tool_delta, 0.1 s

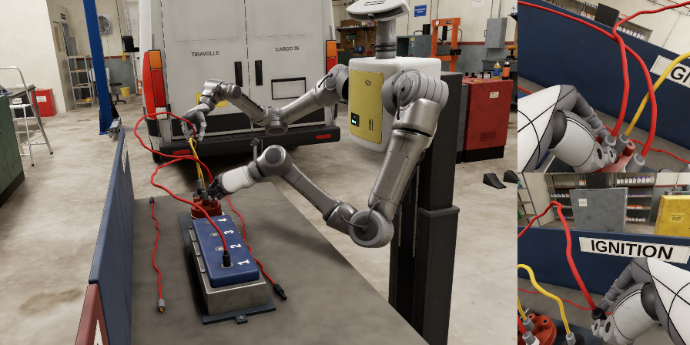R -244 333 1521, 15 81 -56, -97 0 -26, 4, tips 16 37 134, 17 65 135, 7 48 67, -11 47 60. L -164 452 1300, -58 58 57, 71 1 70, 4, tips 16 -36 135, 17 -64 135, 7 -49 67, -11 -46 60. Base. Camera 604, -1 29 96, 100 5 0

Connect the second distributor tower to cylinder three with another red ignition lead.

R500500500500500500496t501518494i503481493m500500500r500500500 L493501504500500500496t504480493i503520492m500500500r500500500 B500500500
